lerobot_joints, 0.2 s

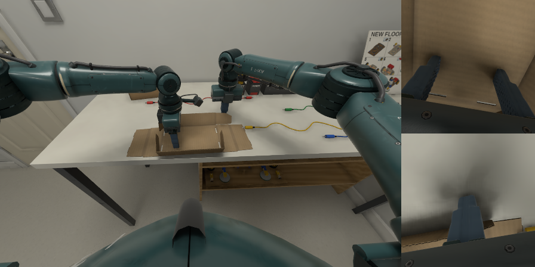R joints 94 18 -97 58 -83 89 -142, 591 -130 874, -1 0 -100, 2 -100 0, 0. L joints 102 22 -106 91 101 -78 -22, 474 63 864, 0 -1 -100, -100 -2 0, 70. Torso joints 294. Base. Camera 110 -5 1226, 72 -4 -69, -6 -100 0
{"right_j1.pos": 94.5, "right_j2.pos": 17.7, "right_j3.pos": -96.7, "right_j4.pos": 57.6, "right_j5.pos": -83.3, "right_j6.pos": 88.5, "right_j7.pos": -141.6, "right_grip.pos": 0, "left_j1.pos": 102.2, "left_j2.pos": 22.0, "left_j3.pos": -105.9, "left_j4.pos": 91.2, "left_j5.pos": 101.4, "left_j6.pos": -78.3, "left_j7.pos": -22.3, "left_grip.pos": 63, "t1.pos": 294.2, "forward.pos": 0.0, "left.pos": 0.0, "turn_left.pos": 0.0}

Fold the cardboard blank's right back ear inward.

{"right_j1.pos": 96.6, "right_j2.pos": 23.5, "right_j3.pos": -98.7, "right_j4.pos": 72.3, "right_j5.pos": -82.3, "right_j6.pos": 86.4, "right_j7.pos": -133.1, "right_grip.pos": 0, "left_j1.pos": 101.4, "left_j2.pos": 21.9, "left_j3.pos": -106.6, "left_j4.pos": 91.4, "left_j5.pos": 100.4, "left_j6.pos": -77.2, "left_j7.pos": -22.1, "left_grip.pos": 63, "t1.pos": 291.7, "forward.pos": -0.1, "left.pos": 0.2, "turn_left.pos": 0.0}
